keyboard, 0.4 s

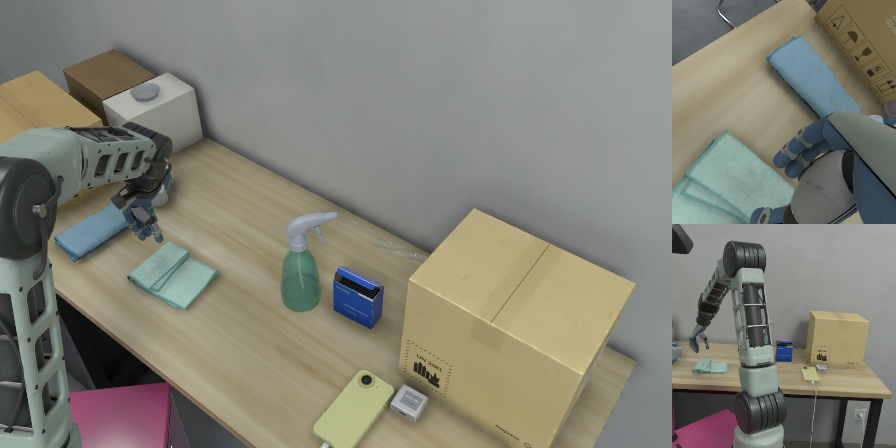R -368 878 885, 30 93 -21, -76 37 54, 36, tips 13 15 105, 18 64 105, 3 64 105, -10 64 102, -23 65 92. Camera 976, 0 69 72, 100 0 0

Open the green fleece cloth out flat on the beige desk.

> d39 r8 s25 i8 j11
